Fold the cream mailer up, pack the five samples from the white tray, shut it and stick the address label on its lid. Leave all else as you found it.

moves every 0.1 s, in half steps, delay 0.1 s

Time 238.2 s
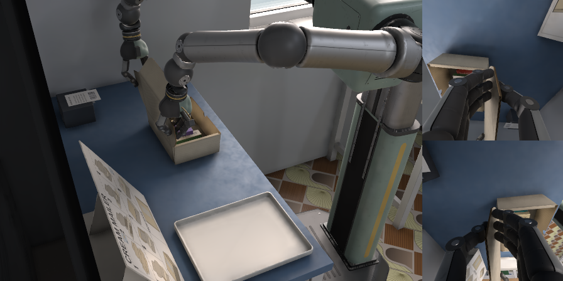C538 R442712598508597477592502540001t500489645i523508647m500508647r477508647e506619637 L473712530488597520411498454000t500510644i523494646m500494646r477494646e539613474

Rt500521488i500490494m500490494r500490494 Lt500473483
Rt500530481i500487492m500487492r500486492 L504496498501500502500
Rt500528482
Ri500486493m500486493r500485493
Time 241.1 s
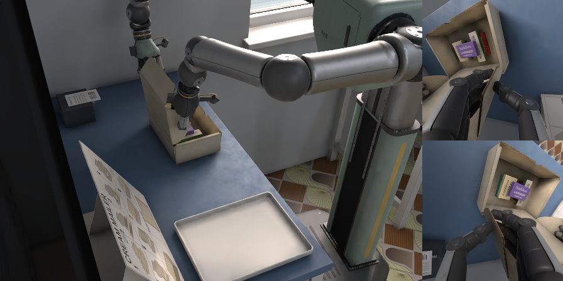C538 R453711597512592463562464430000t500493643i523506646m500507646r477508647e512627654 L479712540479592532516536408000t500508643i523494646m500494646r477494647e542629462

R516504487486544496500 L502500517511458508500
R523512497483524514500 L516506516501474522500
R532518508480508534500t500524486i500485492m500484492 L530514518488490536500t500476486i500515492m500516492r500518490e499506498
R539524513477502542500 L537520518480500543500
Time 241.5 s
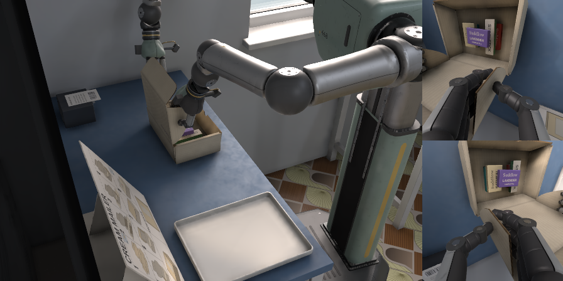C538 R456712596497588452544458421000t500493642i523507646m500507646r477508646e524633671 L480713543461588528535542416000t500507643i523494647m500493647r477493647e543632460

R537528514476500543500 L536524517479502545500
R536530512477498545500 L533528514481500545500
R533532510478498544500t500523487i500484492m500483492 L532530512480500543500
R532536508478498544500 L529534512478502544500e482532551
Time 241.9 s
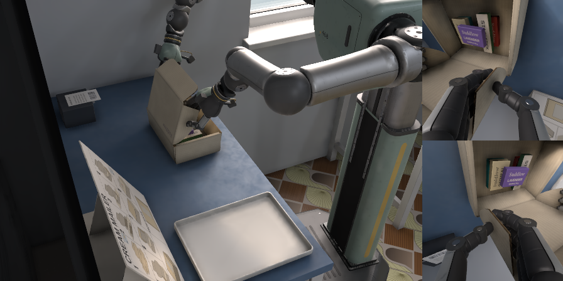C538 R463717599471574439557462427000t500493642i523507646m500507646r477508646e544637686 L487717547434574515522538410000t500507643i523493647m500493647r477493647e541637465

R529538507477498545500 L525536509478502544500e483534557
R526540506477500545500 L523538508478500544500e484538570
R521540505478500544500 L519540506478500544500
R518542504479500545500 L515542503479500545500
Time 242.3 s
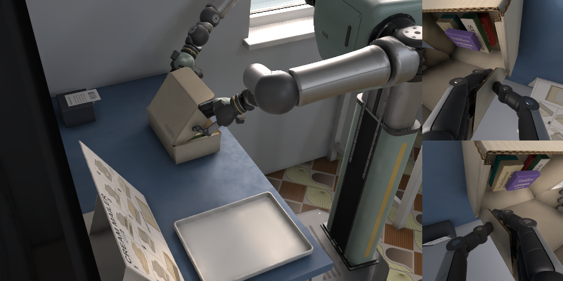C538 R467724601451550429568471432000t500493642i523507646m500507646r477507646e550641689 L492724549414551505511528405000t500507643i523493647m500493647r477493647e537645479

R518540504480498543500 L513540502480500543500
R513524502488498527500 L507524501487500526500t500477488m500517491r500519490
R508508498497500511500
R504492495504500495500 L500492496503500494500
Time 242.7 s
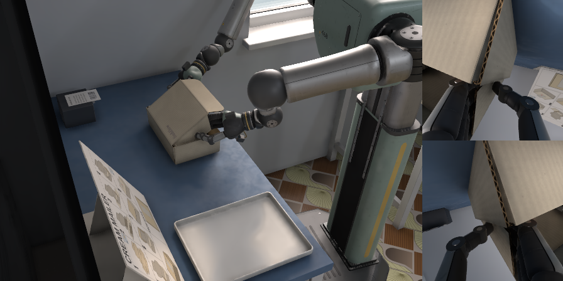C538 R469730602441529424574480435000t500493642i523507646m500507646r477508646e547648687 L493730550404529501505519402000t500507643i523493646m500493647r477493647e537651490

R502482495508500482500t500522488i500483492m500483491 L500482496508502482500
R495470491513500470500 L494472494513502470500
R490464490518498463500 L490464494518500463500
R484460488522498456500 L485460492522500456500e514466422
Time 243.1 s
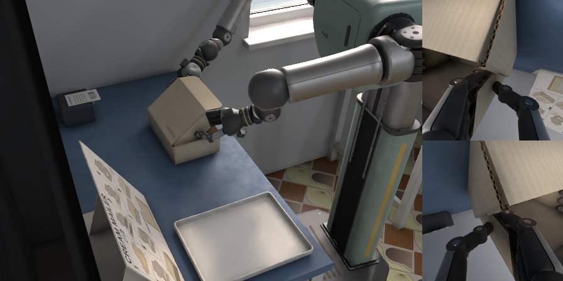C538 R468726601447543427570474433000t500493642i523507647m500507646r477507646e550641689 L492726549410544504508525404000t500507643i523493647m500493647r477493647e538646478

R483462489522498456500t500517492i500487494m500487494r500485493 L482460492523502458500t500483491i500513494m500513493r500515493e516460432
R487474493514498472500t500506498i500495498m500495498r500495498 L488472495515502474500t500494497i500504498m500505498r500505498
Rt500499500i500501500m500501500r500501500 Lt500501500i500499500m500499500r500499500
L504496503501500497500
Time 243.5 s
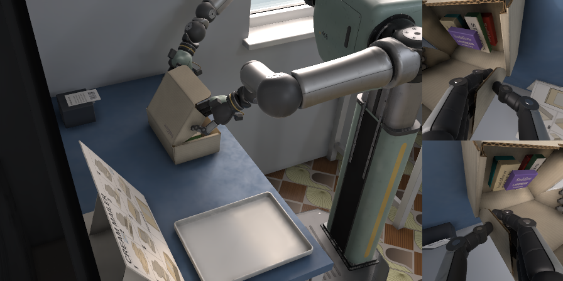C538 R466720600460563434563466430000t500493643i523508647m500508647r477508647e549638689 L489721547423563511515534407000t500508643i523493647m500493647r477493647e540641469

R504500498500500500500t500499500r500501500 L504498503t500501500i500499500m500499500
Ri500501499m500500499 Lr500499500
Rt500497500i500503499m500503499r500502499 Lt500502500i500497500m500497500r500497500
Rt500491501i500508500m500509500r500508499 Lt500507500i500492499m500492499r500490499
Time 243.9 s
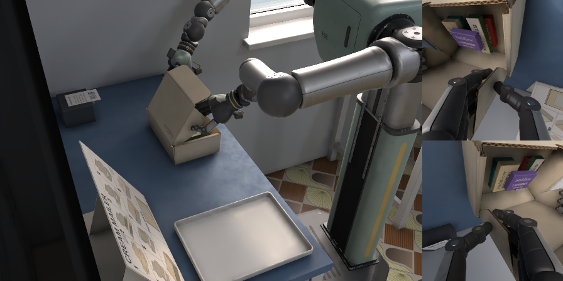C538 R466720600460563434563466430001t500491643i523509647m500509647r477510647e548638689 L490720548424564511516534407002t500511644i523491647m500491647r477491647e540641469

Rt500486501i500510500m500511500r500510499 Lt500513501i500490500m500490500r500489500
Rt500485501m500508500r500508500 Lt500514501r500490500
Rt500486501 Lt500513501i500495500
Rt500496501m500501500 Lt500504501
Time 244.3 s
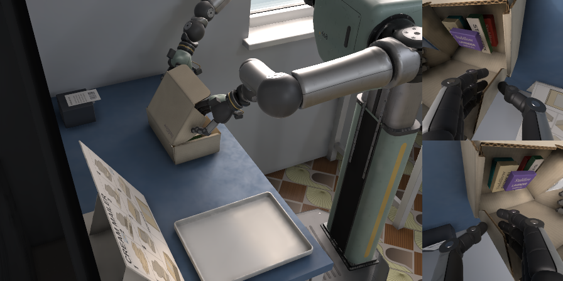C538 R466720600460563433563466430023t500478644i523518646m500519646r477519646e548639689 L489720548424564511516534407022t500522644i523482647m500482647r477481647e540641469

Rt500502501 Lt500498501
Rt500505500 Lt500495500r500500499
R506496503t500504500 L509498500
R533494519 L538496511r500501500
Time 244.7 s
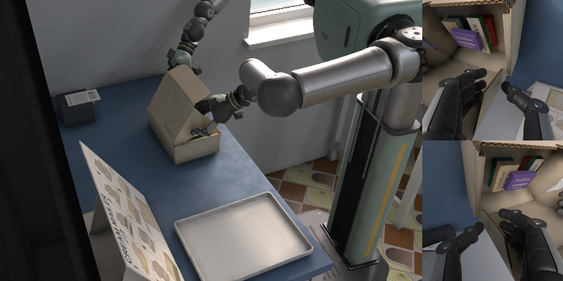C538 R466720600460563433563466430024t500477645i523519647m500519646r477519646e549638689 L489720548424564511516534407024t500523645i523481646m500481647r477480647e540641469

R560494531 L564494522
R560492531 L563494523
R542492523 L545494516
R532498517 L536496512e498526538
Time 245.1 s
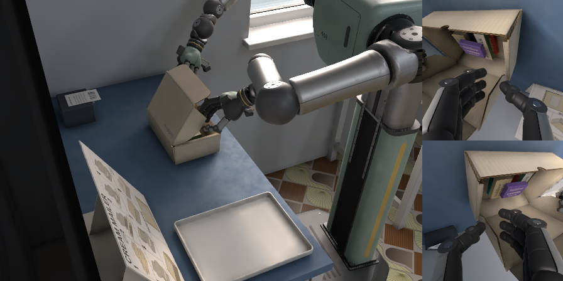C538 R475719605460563434563466430023t500479645i523519647m500519646r477519646e557636693 L499720552424564511515534407022t500521645i523481646m500481647r477480647e540649472

R530498513 L533498514e481480561
R527496512 L531498511e469416585
R519496510 L519498501498498501500e477420567
hold
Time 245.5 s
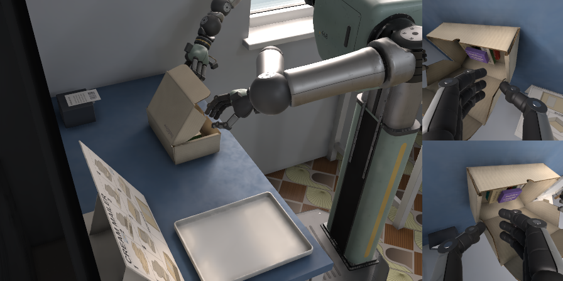C538 R481719609460563434563466430023t500479645i523519647m500519646r477519646e563633695 L507719555423563511515534407022t500521645i523481646m500481647r477480647e535640487

hold
hold
hold
hold
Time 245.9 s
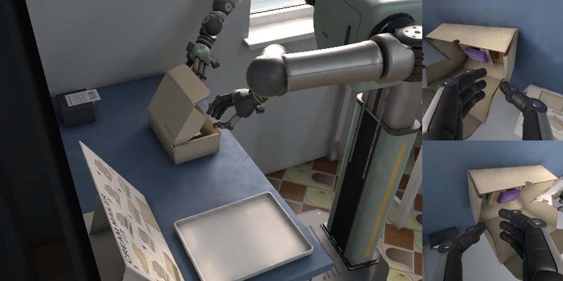C538 R482719609460563434563466430023t500479645i523519647m500519646r477519646e563633695 L507719555424564511516534407022t500521645i523481646m500481647r477480647e535640487

L504498503
hold
hold
hold
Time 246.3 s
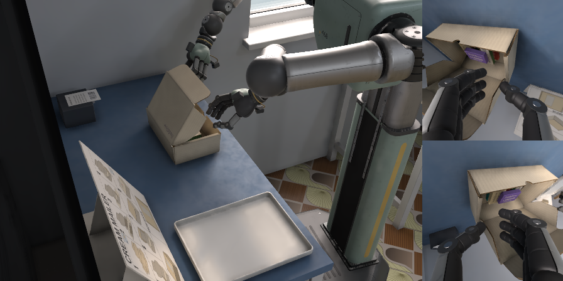C538 R482719609460563434563466430023t500479645i523519647m500519646r477519646e564633695 L507719555424564511516534407022t500521645i523481646m500481647r477480647e535640488

R501478515511486503500t500497500i500503500m500503500r500503500 L530490472511502492500t500502500i500498500m500497500r500498500e505460454
R503456535521470505500t500494500i500506500m500506500r500506500 L559480450524502482500t500505500i500494500m500494500r500495500e518456387
R505446538526466506500t500491500i500510500m500509500r500509500 L571472438531502478500t500509500i500491500m500491500r500492500
R506448536526466506500t500489500i500511500m500511500r500511500 L566474437530504479500t500501500i500499500m500499500r500499500
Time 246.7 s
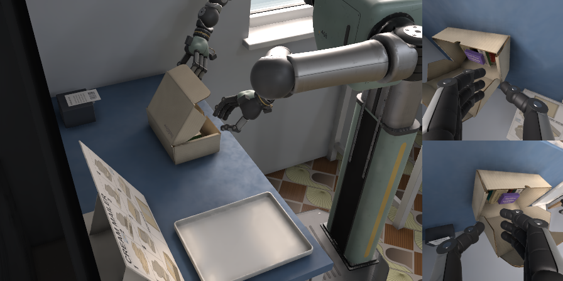C538 R482712615469570436575477438032t500474645i523524647m500524646r477524646e566631696 L516716547431569521519545413031t500525645i523477647m500476647r477476647e540634467

R506452528523468504500t500488500i500512500m500512500r500512500 L521482447515512490500t500502500i500498500m500498500r500498500e577474353
R504456525518472504500t500489500i500510500m500510500r500510500 L473490455499522503500t500504500i500497500m500497500r500496500e575472386
R502458520518474504500r500507500 L445494457491528509500t500508500i500492500m500492500r500492500
R502450499523470504500 L434494450488530511500t500511500i500489500m500489500r500490500
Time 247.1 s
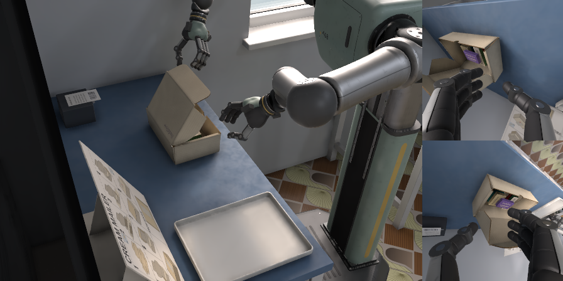C538 R483703621480579442587488453055t500463645i523536647m500536646r477536646e565630695 L513715535435570531508546412039t500529645i523473647m500473647r477472647e555630441

R504442475525466504500 L426496440486534512500t500512500i500488500m500488500r500489500
R504446450526464506500 L419500439484536513500t500512500i500488500m500488500r500488500e542488459
R501456436526464506500 L415504448485534515500t500513500i500488500m500488500r500488500e517482486
R499464428526464506500e399498448 L408508461484534513500t500513500i500488500m500488500r500488500e497488506
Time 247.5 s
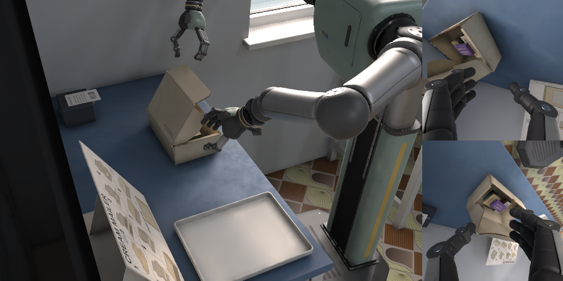C538 R484692612489588454597499476058t500461645i523537647m500537646r477537646e550631690 L496715524438568538482535408065t500542645i523459647m500459647r477459647e564627433

R497470427526464506500e396488438 L406510474484534513500t500513500i500488500m500488500r500488500e484496516
R497472424526464506500e398474430 L405508484484534513500t500513500i500488500m500488500r500488500
R501480422526464506500e404462420 L406514487483534514500t500513500i500488500m500488500r500488500e463514536
R500482420526466506500e413440411 L407514496483534514500t500514499i500488499m500488499r500488499
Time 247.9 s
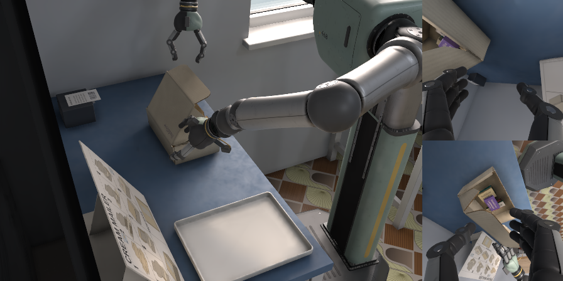C538 R483687597496595469600506503058t500461645i523537647m500537646r477537646e530626676 L475718520442568545456521413093t500556645i523445647m500445647r477445647e558627438

R500490420526466506500e421436404 L408520507483534511500t500513499i500488499m500488499r500488499
R497502427526466506500e432438400 L413524520483532511500t500514499i500488499m500488499r500488499
R496512429524466507500e442438393 L419528535484532513500t500512500i500488500m500489500r500492501
R494520430524466507500e450444388 L430534552483532514500t500507501m500492500r500492500
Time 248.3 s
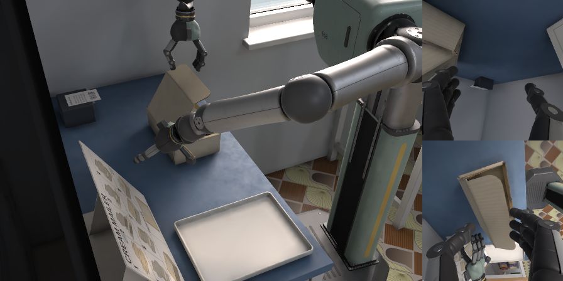C538 R482688580497599488595507530058t500461645i523537647m500537646r477537646e515612655 L455724524449569551433506426124t500571645i523430646m500430647r477431647e547631453

R493522442521472505500e464454397 L445538562483532514500t500504500e456554590
R499514469513484502500e482474437 L458540573484532513500t500502500
R502502492 L469542576484532513500
L472540586483532514500e477558613
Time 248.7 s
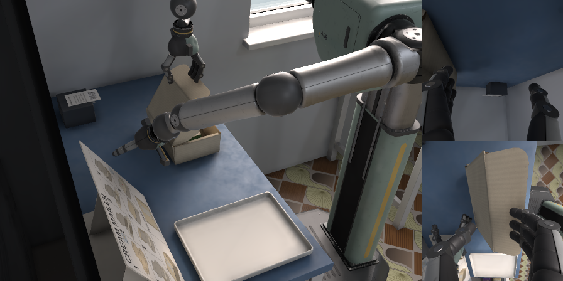C538 R481691572496600498590505543058t500461645i523537647m500537646r477537646e510605641 L444733539456571554417491445126t500575645i523426646m500426647r477426647e538641474

R504498503498500501500 L478536576484528513500
L490520540492516507500
L499504507
hold
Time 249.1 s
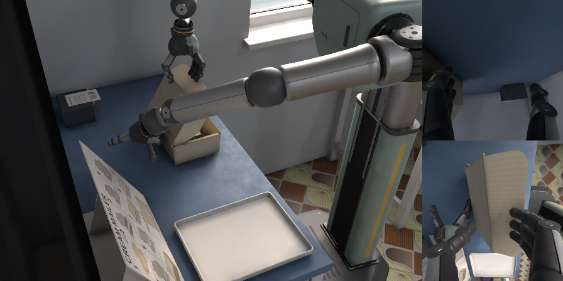C538 R480691573495600497590505543058t500461645i523537647m500537646r477537646e510605641 L441738550460573555411483458126t500576645i523426646m500426647r477426647e536648488

L504496495
hold
hold
R502498504
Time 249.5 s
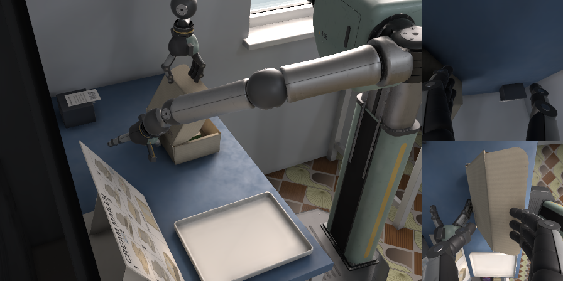C538 R481691573495600497590505543058t500461645i523537647m500537646r477537646e510605641 L441738549460573555411483457126t500576645i523426646m500426647r477426647e536648488

hold
R502498499
hold
hold
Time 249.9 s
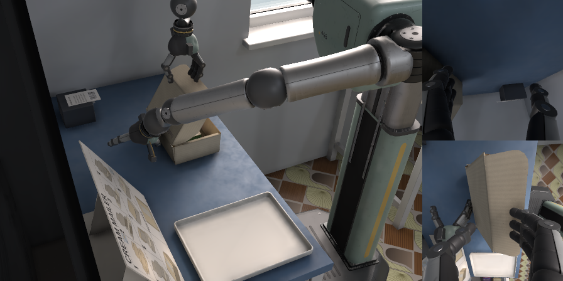C538 R480691573495600497590505543058t500461645i523537647m500537646r477537646e510606641 L441738549460573555411483457126t500576645i523426646m500426647r477426647e536648487

R504504500 L508496502
R504508500e499496494 L514496504
R504510500e500490491 L515498503
R504510498e500490491 L513498502
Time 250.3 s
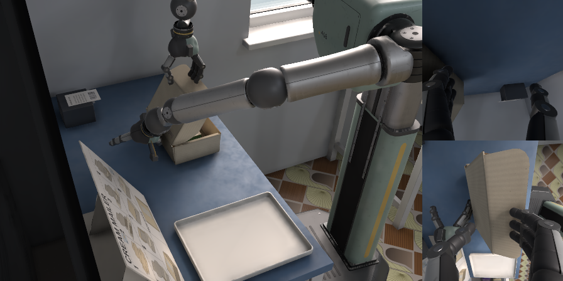C538 R481693573495600497590505543058t500461645i523537647m500537646r477537646e511604641 L443738550460573555411483457126t500576645i523426646m500426647r477426647e536647486

R504520500e500494491
R505528502e499496489 L507498501
R507532501e495504491
R507534501t500502500i500498500m500498500r500498500 Lr500497499
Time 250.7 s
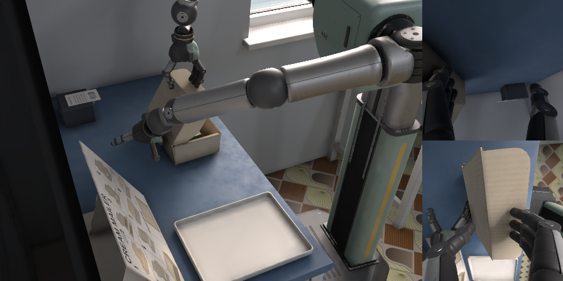C538 R481699574496600498590505543059t500461645i523538647m500537646r477538646e511603640 L443738550460573555411483457126t500576645i523426646m500426647r477428647e536647485

R511536503497500506500t500505500i500495500m500495500r500495500
R517536507493500513500
R520532507491500521500t500505500i500495500r500495500 Lr500496498
R521530509488500527500t500504500i500495500m500495500r500495500
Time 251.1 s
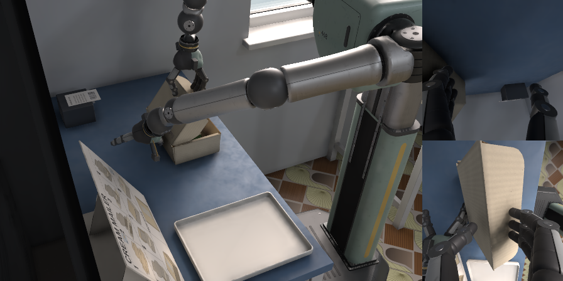C538 R484706575487599494589514543052t500465645i523535647m500535646r477535646e511608645 L443738550460573555411483457126t500576645i523426646m500426647r477428648e536647485

R521528509486500528500i500498500m500498500r500498500 Lr500495498
R521530509486500528500t500504499i500498500m500498500r500498500
R520530507488500525500 Lr500494497
R516528505490500519500 Lr500494497
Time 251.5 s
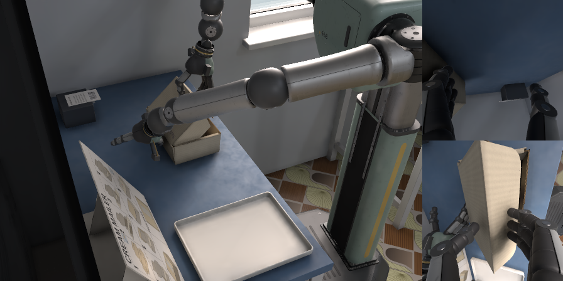C538 R488712577469594485585535541047t500469644i523534647m500533646r477533646e514614654 L443738550460573555411483457126t500576645i523426646m500426647r477428648e536647485

R510518501495500512500
Rt500501500 Lr500493497
Lr500493497
Lr500492497
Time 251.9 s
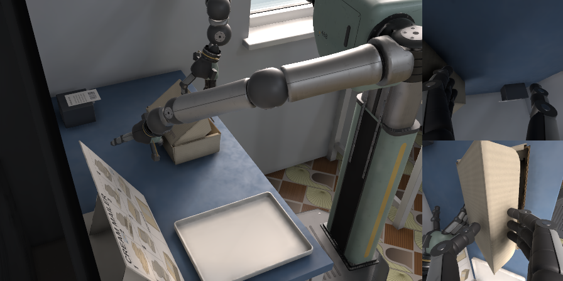C538 R489715577464592483583539540046t500470644i523533647m500533646r477533646e515616656 L443738550460573555411483457126t500576645i523426646m500426647r477428647e536647486

R502500499497500504500
R507510501494500510500
R513522502492500515500 Lr500493497
R515526503491500521500t500503500i500496500m500496500r500496500
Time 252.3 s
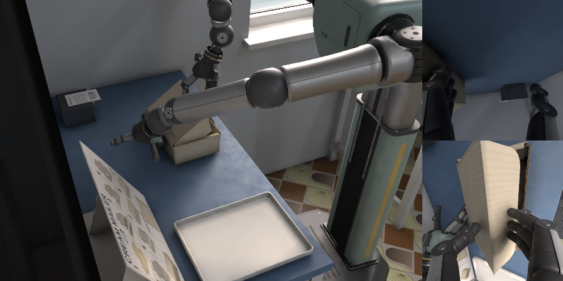C538 R490717578459589480580545538045t500470644i523533647m500533646r477533646e516619659 L443738550460573555411483457126t500576645i523426646m500426647r477427647e536647485

R513526502489500522500e520556537 Lr500492496
R510522501491500516500 L505498502
R507520501495500512500t500502500
R504518500t500503500i500497500m500497500r500497500
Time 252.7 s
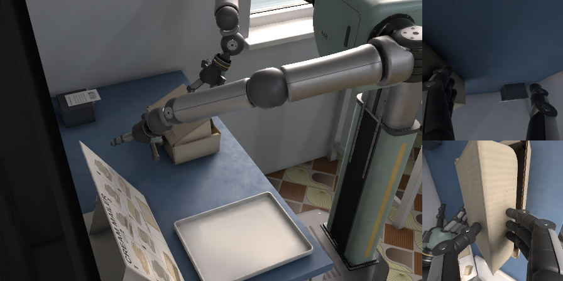C538 R492722579449582475574557535041t500472644i523531647m500531646r477530646e519628665 L443738550459573555411483457126t500576645i523426646m500426647r477427647e536647485

R504514500t500504500
R503508501499500503500m500496500 Lr500492496
Ri500496499r500496499
Lr500491496
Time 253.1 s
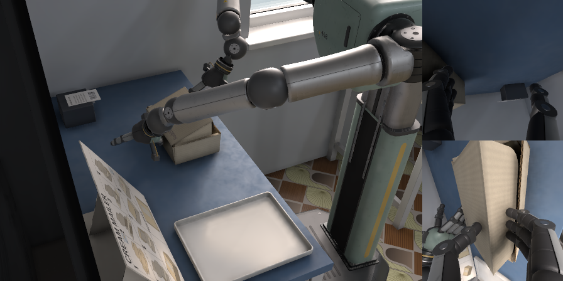C538 R493724579448582475574558535041t500472644i523531647m500530647r477530647e520630666 L443738550459573555411483457126t500576645i523426646m500426647r477427647e536647486

hold
hold
R501504497502500495500r500498500
R504510500505500488500t500502499i500498500m500497499
R513512502511498478500t500501500i500499500m500499500r500499500
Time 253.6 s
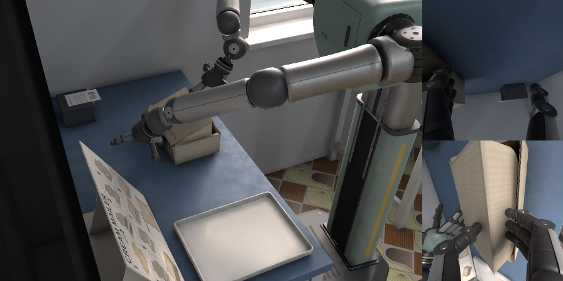C538 R493725579451584476576554536040t500472644i523530646m500530647r477529646e519630664 L443738550459573555411483457126t500576645i523426646m500426647r477426647e536647486

R520512507515500469500t500499500i500501500m500501500r500501500
R525512512520500462500
R526512513523500455500t500500501i500501500m500501500r500501500 Lr500496498
R521512509522500456500t500501500i500501500m500501500r500501500 Lr500503501
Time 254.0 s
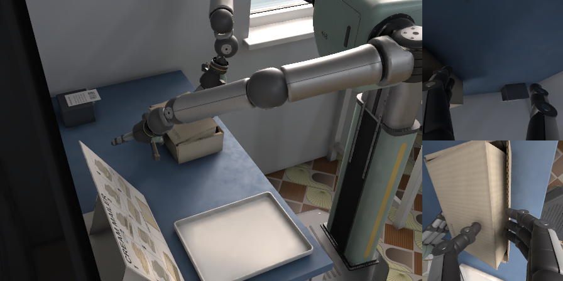C538 R498728582476596488587527542043t500470645i523530646m500530647r477530646e513625656 L444738551460573555411483457126t500576645i523426646m500426647r477419643e536647485

R515514506518500463500t500499500i500503500m500503500r500503500e472486445 Lr500506503
R509514504513500477500t500495499i500506500m500506500r500506500e480492459 Lr500507503
R504512500t500491499i500507500m500507500r500508500e490504482
R504508500t500490500i500505500m500505500r500505500
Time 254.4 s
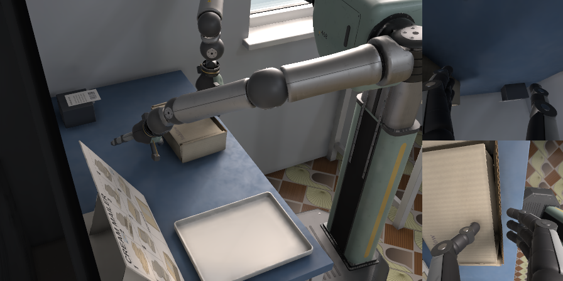C538 R500731583494600497590507543050t500467644i523535646m500535647r477534646e510624649 L444738551460573555411483457126t500576645i523426646m500426647r477425646e536647486

R502504499t500490500i500502500
Rt500490501
R498500496 L502496495t500498500i500502500m500502500r500503500
R498490496t500492501 L510478481t500494500i500506500m500506500r500506500
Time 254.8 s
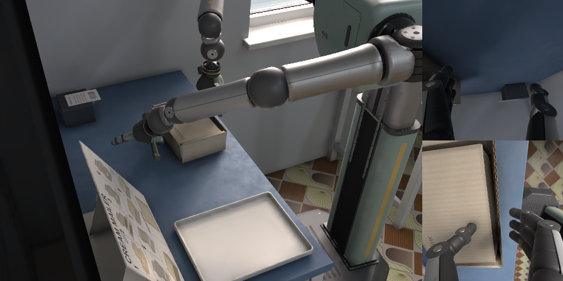C538 R501732583494600496590507543059t500461644i523537646m500537647r477537646e510624649 L444738551460573555411483457126t500576645i523426646m500426647r477426646e536647485

R499476498 L519456464t500491500i500509500m500509500r500509500
R501452497t500501500 L525446454t500490500i500510500m500510500r500510500
R503436496t500504500 L529446457500500500500t500490500i500510500m500510500r500511500
R504430498t500505500 L525446459t500492500i500510500m500510500r500511500
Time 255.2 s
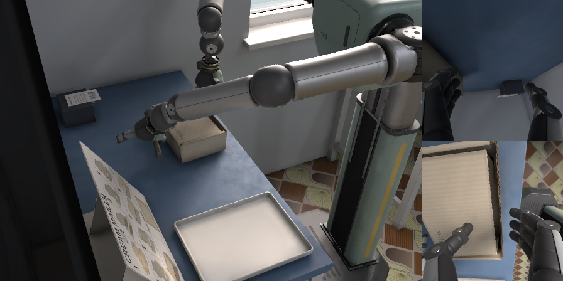C538 R500723583494600496590507544062t500457645i523537646m500537647r477537646e511619651 L448728542459573555411483457109t500565645i523438647m500438647r477438647e538636472

R502436499t500504500 L521452463t500493500i500511500m500511500r500511500
R502458499 L513470474t500494499i500512500m500511500r500511500
Lt500494499i500505500m500504500r500505500
Lt500493499i500504500m500504500r500504500
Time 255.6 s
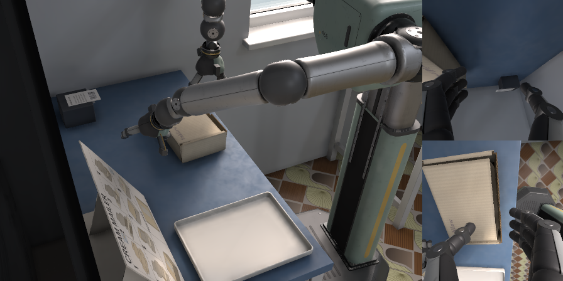C538 R500714583494600496590507543059t500461645i523537646m500537647r477537646e513615652 L451722537459573555411483457090t500557645i523450647m500449647r477450647e540631466

Lt500492500i500502500m500503500r500502500
Lt500496501i500505500m500505500r500506500
Lt500501500i500501500m500500499r500501500
Lt500499500i500501500m500501500
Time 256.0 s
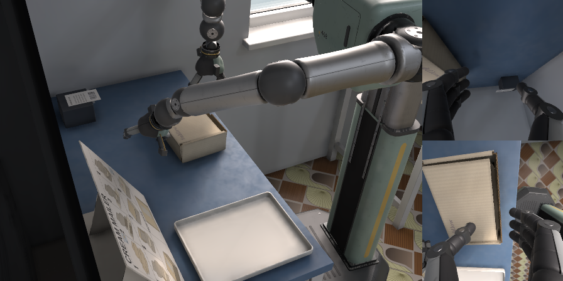C538 R500714583494600497590507544059t500461645i523537646m500537647r477537646e513615652 L450722537460573555411483457082t500552645i523453647m500453647r477454647e540631466

R504498495 L503496496t500498500i500501500m500501500r500499500
Lt500486500i500507500m500507500r500506500
Lt500498500i500499500m500500499r500499500
Lt500499500i500498500m500499500r500499500
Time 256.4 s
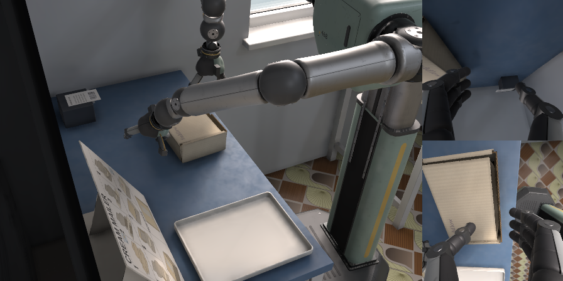C538 R501714582494600497590507544059t500461645i523537646m500537647r477537646e512615652 L450722537460573555411483457072t500546646i523456647m500456647r477456647e540631466

hold
B501499495
Lm500499500 B503497481
B505493464
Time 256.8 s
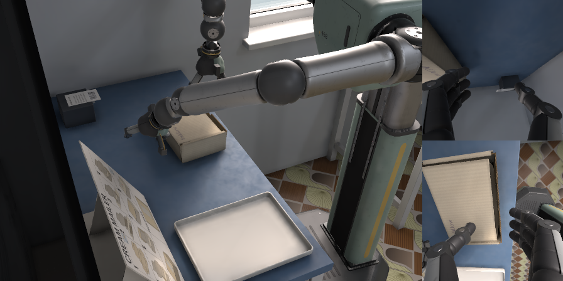C538 R501714585494600497591507541059t500461645i523537646m500537647r477537646e514615655 L450721541461573556410483459078t500548645i523453647m500453647r477453647e537631468

B506490450
L501500506 B507489443
B507489444
B506491457
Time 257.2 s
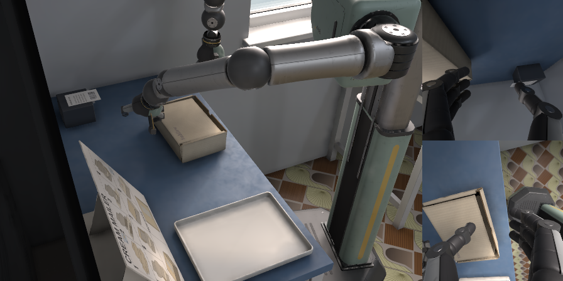C538 R502714609493600498596507526059t500461645i523537646m500537647r477537646e527615674 L444722573470573561405483474078t500548645i523453647m500452647r477453647e520631486

B503495474
hold
hold
hold
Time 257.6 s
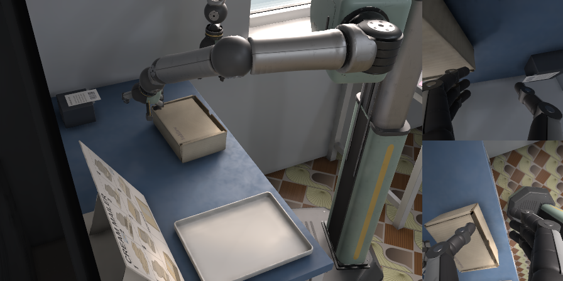C538 R504714614493600498597507522059t500461645i523537646m500537647r477537646e531615679 L444721581473573563404483479078t500548645i523452647m500452647r477453647e516631491

hold
hold
hold
hold
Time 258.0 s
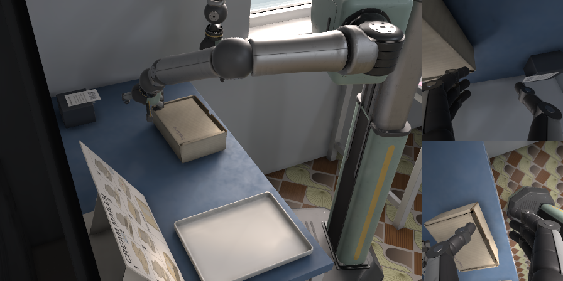C538 R503714615493600498597507522059t500461645i523537646m500537647r477537646e531615679 L444722582473573562404483479078t500548645i523452647m500452647r477453647e516631492

hold
hold
hold
Rt500499500i500503501m500501500r500503501
